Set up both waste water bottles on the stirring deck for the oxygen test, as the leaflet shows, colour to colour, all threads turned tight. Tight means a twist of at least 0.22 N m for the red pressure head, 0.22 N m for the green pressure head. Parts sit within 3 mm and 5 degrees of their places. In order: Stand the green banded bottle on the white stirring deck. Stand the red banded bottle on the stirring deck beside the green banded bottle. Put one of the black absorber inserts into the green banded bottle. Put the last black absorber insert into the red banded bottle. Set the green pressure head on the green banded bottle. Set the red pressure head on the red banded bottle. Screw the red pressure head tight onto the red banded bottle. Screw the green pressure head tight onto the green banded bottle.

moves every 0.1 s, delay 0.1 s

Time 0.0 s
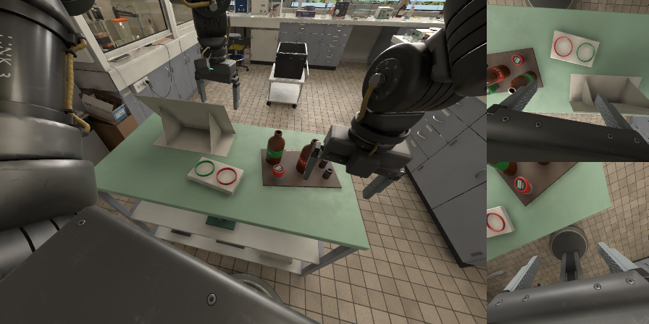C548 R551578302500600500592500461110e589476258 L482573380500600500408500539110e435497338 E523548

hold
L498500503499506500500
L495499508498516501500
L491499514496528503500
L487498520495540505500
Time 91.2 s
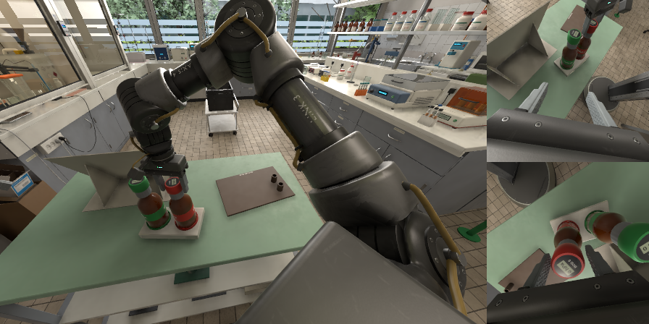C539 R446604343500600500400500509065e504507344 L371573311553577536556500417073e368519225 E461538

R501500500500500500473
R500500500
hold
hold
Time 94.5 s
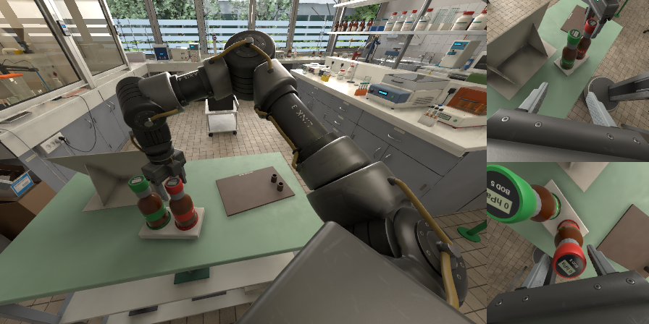C539 R446604343500600500543500590071e505517351 L371573311552577536556500417073e368519225 E461538

hold
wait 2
R501493500
R501485500
R500477500
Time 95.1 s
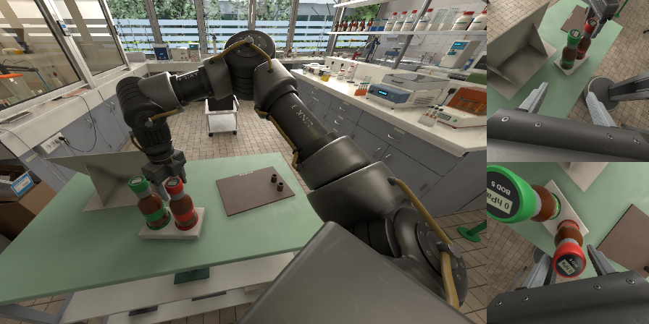C539 R446602343500600500544500590071e506515351 L371573311553577536556500417073e368519225 E461538

R500474500500498500500e504480490
R499478500500490500500e503480489
R499485500500480500500e501486490
R498490500500468500500e500489491
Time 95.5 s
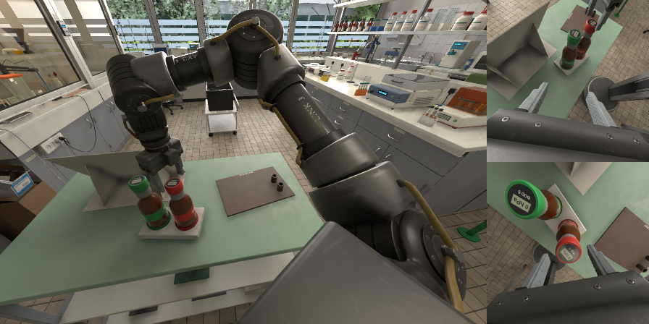C539 R446593344500600500534500594071e507509347 L371574311552577536556500417073e368519225 E461538

R497491500500458500500e499488490
R495491500500453500500e497487488
R494491500501453500500e496487487
R492490500501453500500e494488486
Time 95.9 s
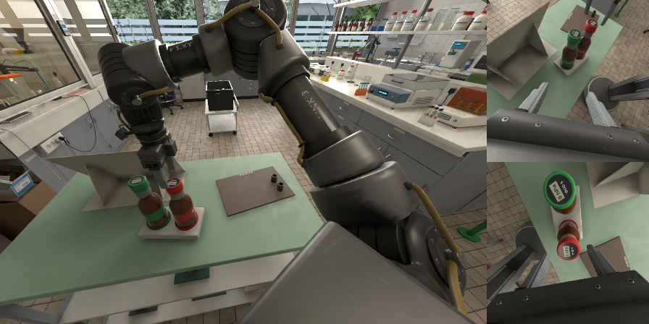C539 R444589343500600499483501599071e506504343 L371573311552577536556500417073e368519225 E461538

R491491500500453500500e493489485
R489492501500452500500e492490483
R488493500500452500500e490491483
R486493500500452500500e489494484
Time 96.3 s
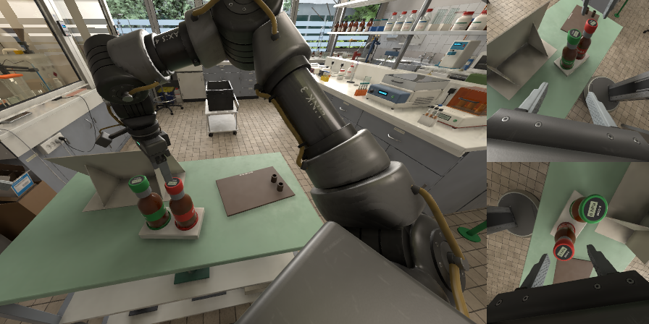C539 R440585344500600500418500557071e502499335 L371573311553577536556500417073e368518225 E461539

R486494500500453500500e488498488
R486495501500453501500e488502491
R485496501500453501500e488503491
R485497501500452500500e486505491
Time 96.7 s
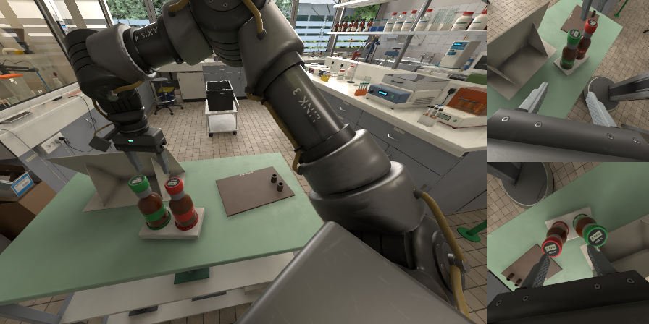C539 R434583344500600499400500491071e497499330 L371573311553577536556500417073e368519225 E461538

R485498500501453500500e485506492
R485499500501453500500e486506492
R486500500500452500500e486508493
R486501501500452500500e488508493
